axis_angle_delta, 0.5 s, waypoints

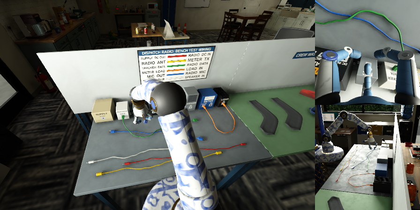R 591 135 92, 20 -6 -98, 30 95 0, 35, tips 0 -25 133, 22 13 133, -22 13 133. Base. Head -10 42. Camera 22 137 722, 73 -13 -67, -17 -99 0

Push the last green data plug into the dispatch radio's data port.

position: 0.1 -19.3 -0.7; rotation: 0.11 0.13 -0.99 35.6; thumb: 0.0 0.0 0.0; index: 0.0 0.0 0.0; middle: 0.0 0.0 0.0
base: 0.0 0.0 0.0
